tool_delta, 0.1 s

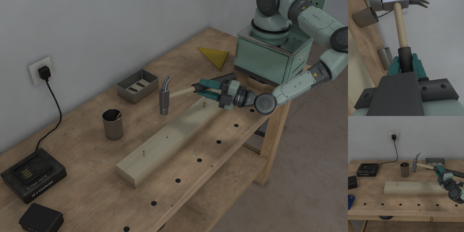R 104 750 991, -93 -5 36, 9 -99 9, 31. Camera 1840, 0 67 75, 100 -1 0

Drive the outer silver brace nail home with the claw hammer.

R525509509496502501469
